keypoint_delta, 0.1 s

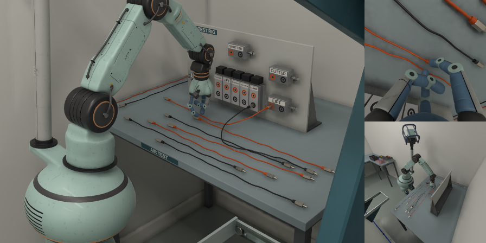R 46 744 1644, -2 100 3, -70 -4 71, 26, tips 0 29 102, 15 9 146, -15 9 146. Base. Camera 778, -2 43 90, 100 4 0

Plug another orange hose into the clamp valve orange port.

R500513500496500503502501496t500500499i500500500m500500500 B500500500
